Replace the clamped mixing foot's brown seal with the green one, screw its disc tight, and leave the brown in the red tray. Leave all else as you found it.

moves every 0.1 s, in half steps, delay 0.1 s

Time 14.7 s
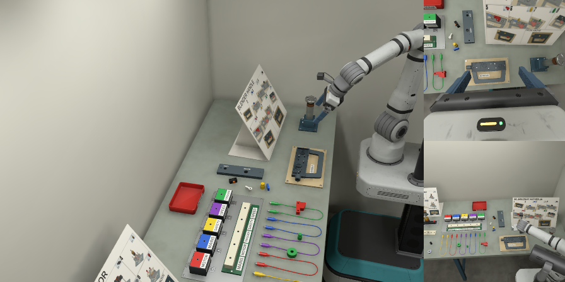C537 R597755631454587520524490597110e704691664

hold
R500492494498498501500
R498460473491494511500
R501406441481484524500
R516348412469474538500
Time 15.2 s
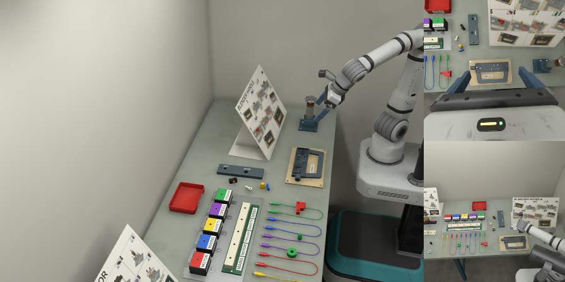C537 R596746625446583512519499598110e707692667

R539302399460468546500
R563278408454464548500
R583284430453464544500
R584316459459468536500
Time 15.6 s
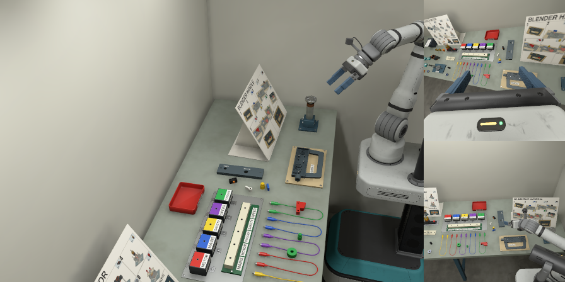C537 R608702607424559473491531595110e716698683

R565374480470478524500
R533438492484488512500
hold
hold
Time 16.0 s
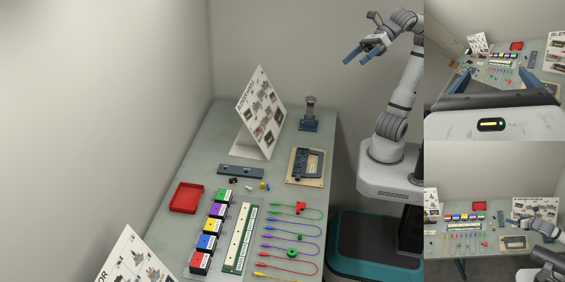C537 R617685604422546458477542588110e719702689

R499500498
hold
B504500500
B515500500
B528500500
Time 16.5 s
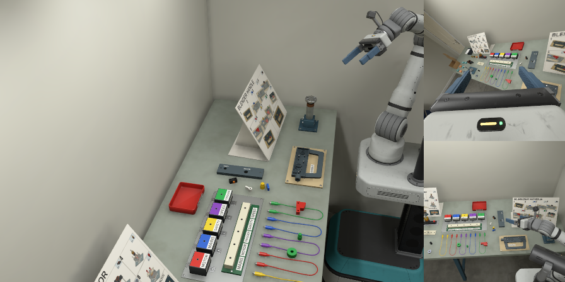C537 R615685605422546458477542588110e716702690

R493502504500500500500 B536500500
B537500500
B531500500
R502498499 B519500500
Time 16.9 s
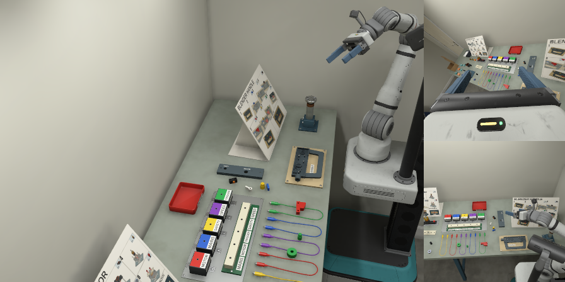C537 R600686609422546458477542588110e702702694

hold
hold
hold
hold
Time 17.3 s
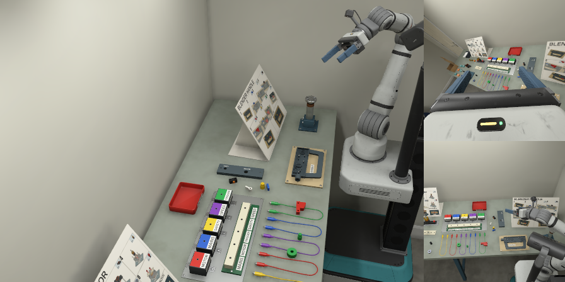C537 R599685610422546458477542588110e701702695

hold
hold
hold
R495504504499504498500
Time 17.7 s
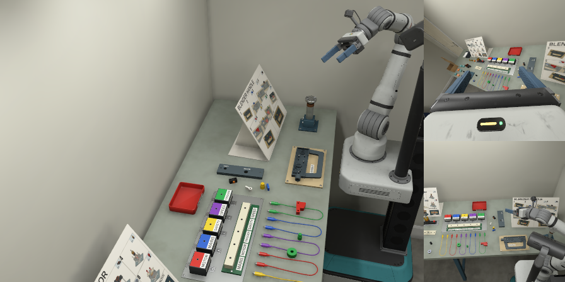C537 R599685610422546458477542588110e701702695

R491510508495508494500
R484518512492514488500
R476528518490520485500
R469536525487526482500
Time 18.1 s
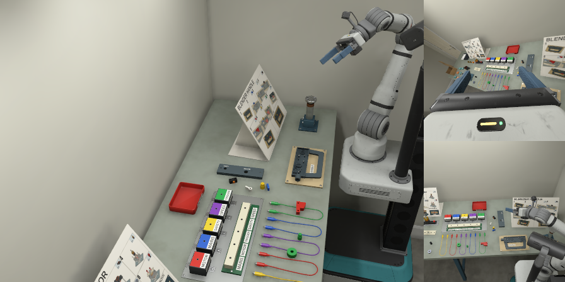C537 R596689612421549463489548587110e702701692

R464542534483532478500
R462548541478540474500
R458556550475546474500
R458560558473552473500
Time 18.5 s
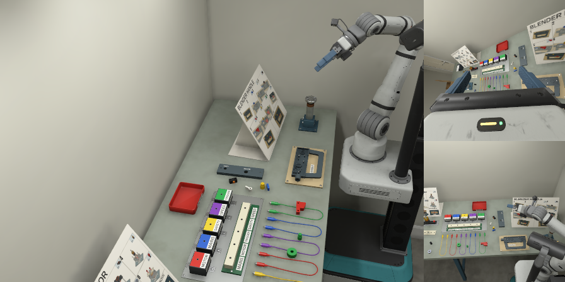C537 R588699621423559476522560577110e704699685

R459566568471558470500
R461572577467564471500
R466576586465570472500
R473576593462574472500
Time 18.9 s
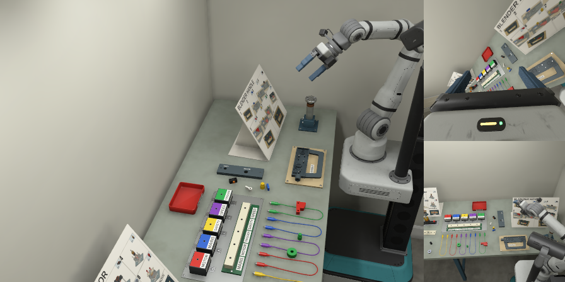C537 R579714637430571495564565541110e703697674

R479580598462580472500
R488580601462584475500
R497580603462586478500
R507578605464590481500
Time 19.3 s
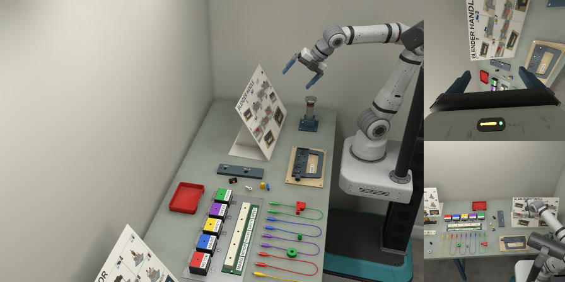C537 R576731658447584509581554477110e699694663

R517578605464592481500
R526576600466592482500
R535572594468592485500
R542568588471590485500
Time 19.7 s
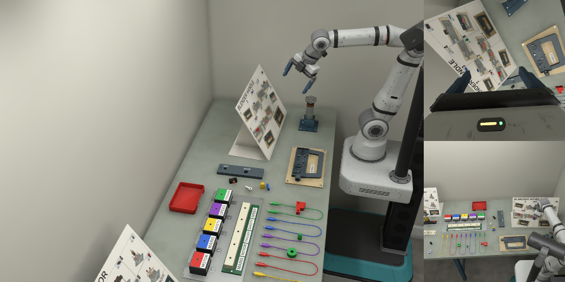C537 R581748679467593516550531419110e692692655

R546564580474588486500
R546558571475584487500
R550552563479580489500
R550546554481574490500
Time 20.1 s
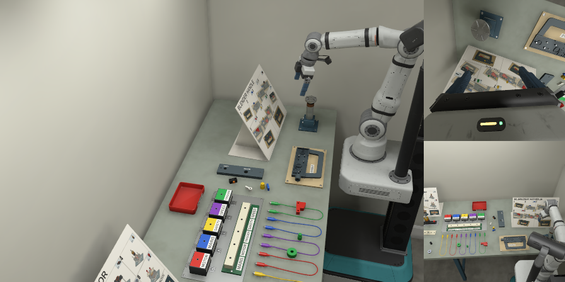C537 R591760695486598512493511401110e685691652

R547542544484566490500
R541536538486560491500
R538530531488552492500
R535526525489544494500
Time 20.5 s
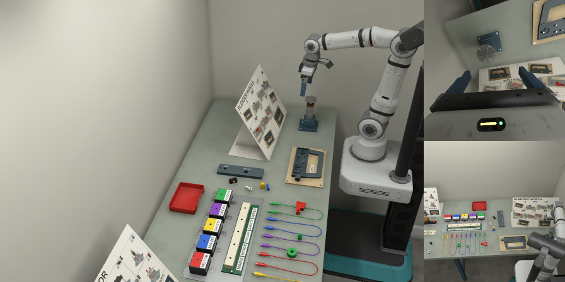C537 R601768703496600505451502413110e680690651

R529520517492536494500
R519514513495526494500
R512508508497516497500
R507504505499508498500
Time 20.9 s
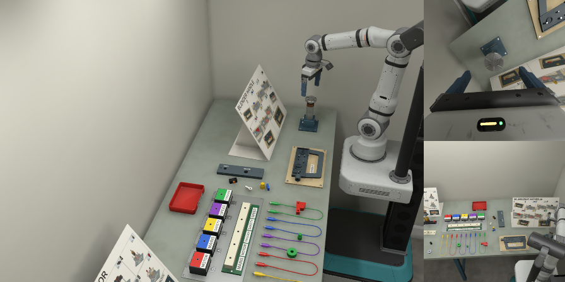C537 R605772706500600500434500425110e677690652

hold
R500500500
R500500500500500500500
hold
R502506499500500500465
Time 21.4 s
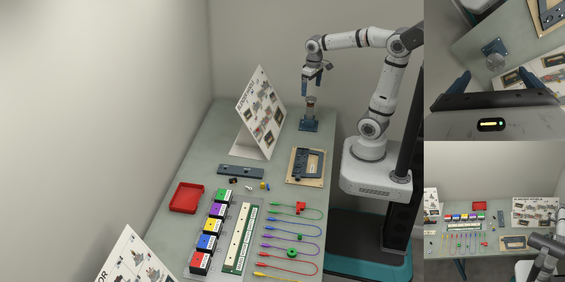C537 R606772706500600500433500426110e677690652

R503518495
R503532492
R502548490
R502554493
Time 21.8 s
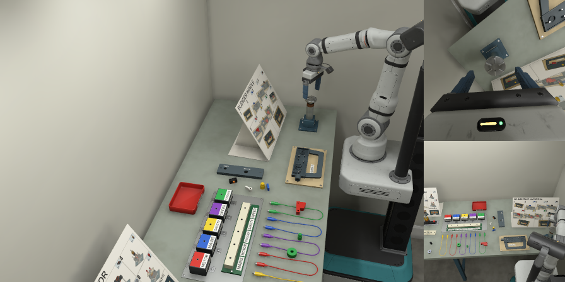C537 R606779705500600500433500426084e677690652

R502546496
R500528500
R500512500
hold
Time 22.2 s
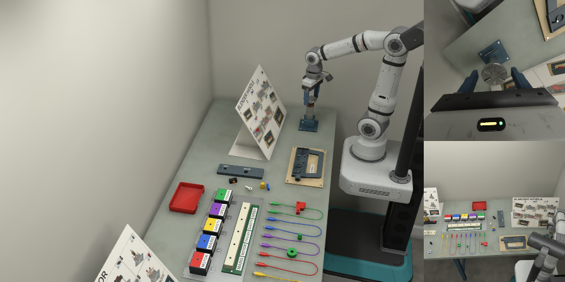C537 R606785704500600500433500426075e675689654

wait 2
R500500500500500500460
R500500500500500500460
R498498501500500500460
hold
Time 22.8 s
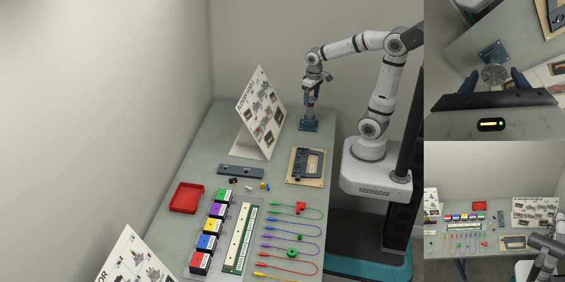C537 R606785704500600500433500426065e675689654

R500500500500500500460
R500500500500500500460
R500500500500500500490
R500500500500500500490
R500500500500500500490
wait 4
R500500500500478500500
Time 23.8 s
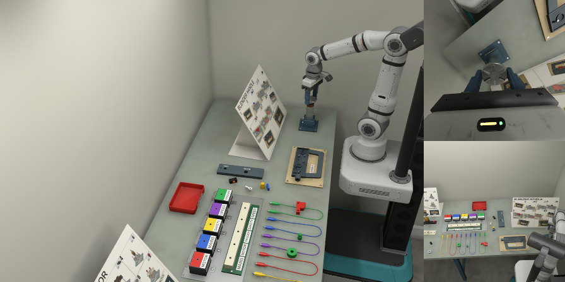C537 R606785705500600500433500426055e675689654

R500500500500450500500
R500500500500426500500
R500500500500410500500
R500500500500402500500
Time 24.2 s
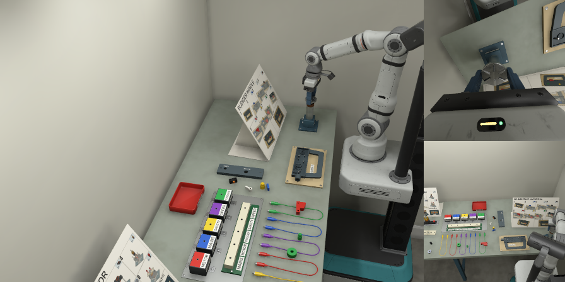C537 R606785705500600500467500405055e675689654

R500500500500400500500
R500500500500398500500
R500500500500398500500
R500500500500400500500
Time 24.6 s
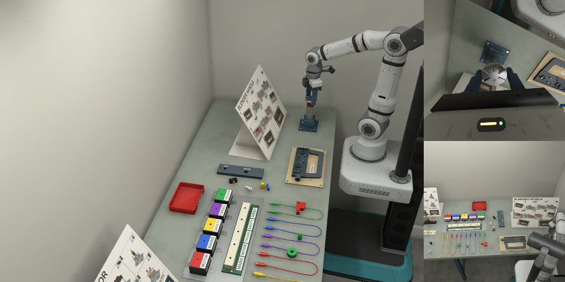C537 R606785704500600500540500408055e675689654

R500500500500400500500
R500500500500400500500
R500500500500400500500
R500500500500398500500
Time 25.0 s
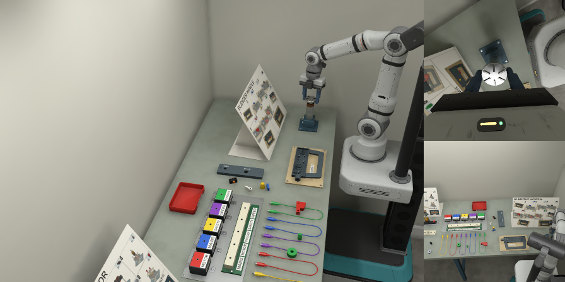C537 R606785704500600500591500458055e675689654

R500500500500398500500
R500500500500400500500
R500500500500402500500
R500500500500416500500
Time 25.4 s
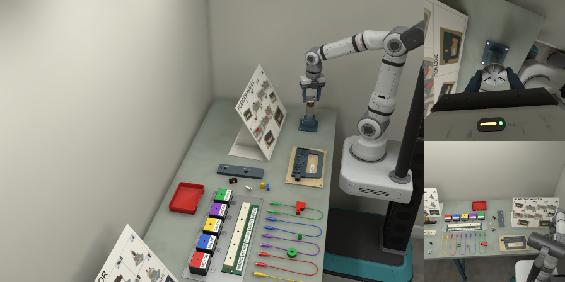C537 R606785704500600500595500530055e675689654

R500500500500436500500
R500500500500462500500
hold
hold
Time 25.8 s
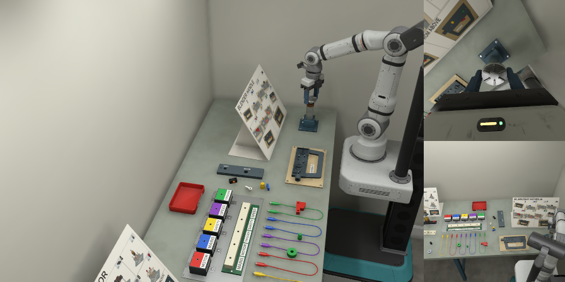C537 R606785704500600500576500565055e675689654

hold
R500500500500504500510
R500500500500512500509
R500500500500534500500
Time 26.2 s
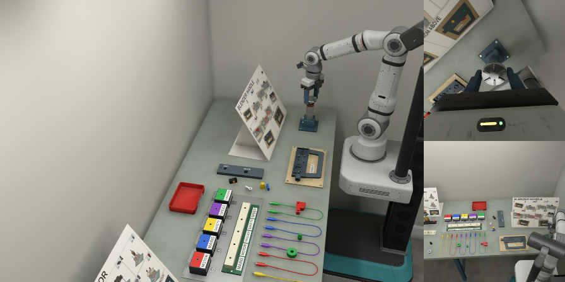C537 R606785704500600500578500562065e675689654

R500500500500558500500
R500500500500582500500
R500500500500598500500
R500500500500608500500
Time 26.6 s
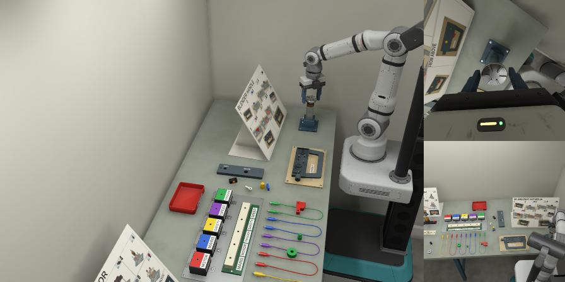C537 R606785704500600500599500511064e675689654

R500500500500610500500
R500500500500610500500
R500500500500610500500
R500500500500610500500
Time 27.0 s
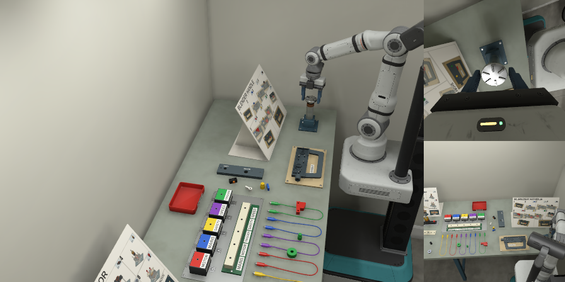C537 R606785704500600500577500436064e675689654

R500500500500608500500
R500498500500608500500
R500498500500610500500
R500500500499610498500
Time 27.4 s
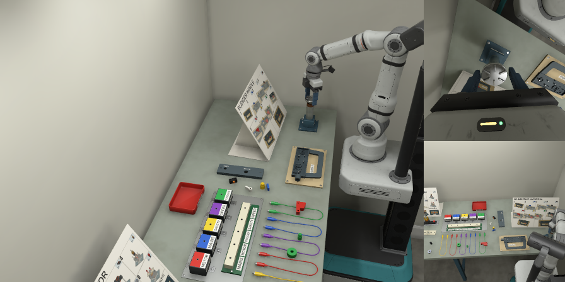C537 R606785704500600500507500400064e675689654

R500500500499610498500
R500500500500610500500
R500500500500610500500
R500500500500610500500
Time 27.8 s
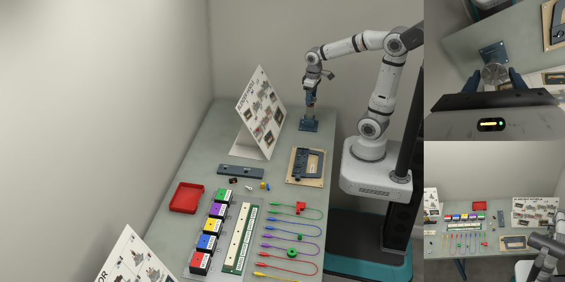C537 R606785704500600500433500426064e675689654

R500500500500610500500
R500500500500608500500
R500500500500608500500
R500500500500610500500
